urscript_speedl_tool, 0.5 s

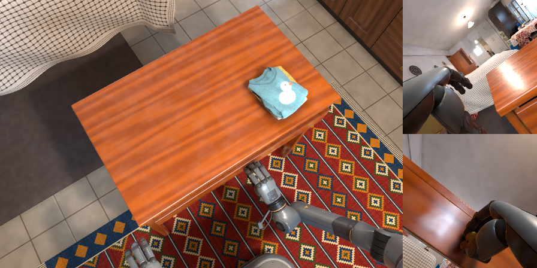R 157 1157 302, -53 25 81, -15 -97 20, 10, tips 18 34 123, 25 58 122, 6 64 123, -14 60 121. L -153 966 10, -34 82 47, 48 58 -66, 79, tips 16 1 123, 28 -94 125, 6 -95 125, -17 -94 121. Base. Camera 1834, -1 93 36, 100 1 0

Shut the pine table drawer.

speedl(in_tool([0.001, 0.006, 0.013, 0.00, 0.00, 0.00]), a=5) # right
rq_move(255) # right
set_thumb([0.000, 0.000, 0.000]) # right
set_index([0.000, 0.000, 0.000]) # right
set_middle([0.000, 0.000, 0.000]) # right
set_ring([0.000, 0.000, 0.000]) # right
speedl(in_tool([0.000, 0.000, 0.000, 0.00, 0.00, 0.00]), a=5) # left
rq_move(45) # left
set_thumb([0.000, 0.000, 0.000]) # left
set_index([0.000, 0.000, 0.000]) # left
set_middle([0.000, 0.000, 0.000]) # left
set_ring([0.000, 0.000, 0.000]) # left
set_base([0.000, 0.000, 0.000])
